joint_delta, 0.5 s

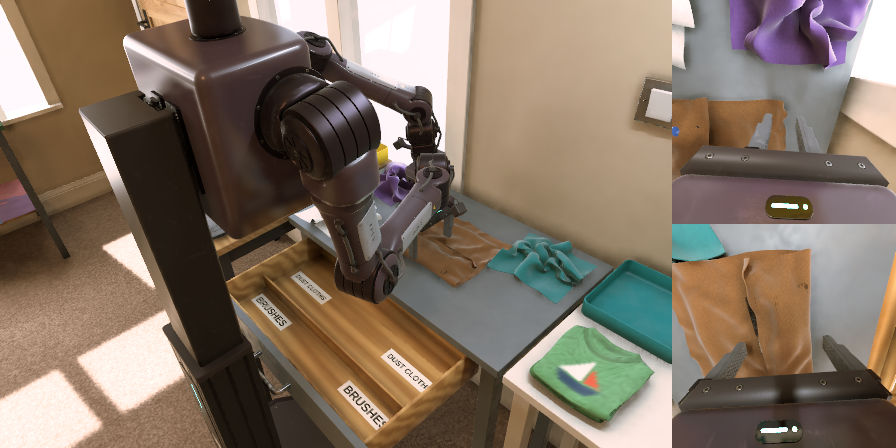R joints 8 -4 -20 84 -23 -94 -47, 459 -44 845, 0 0 -100, -100 0 0, 110. L joints 77 9 -117 50 -53 0 47, 610 100 849, 17 0 -99, 99 0 17, 34. Torso joints 846. Base. Camera -241 -683 1613, 45 67 -59, 78 -61 -10

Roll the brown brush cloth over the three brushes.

R504507492478503523504500 B500500500
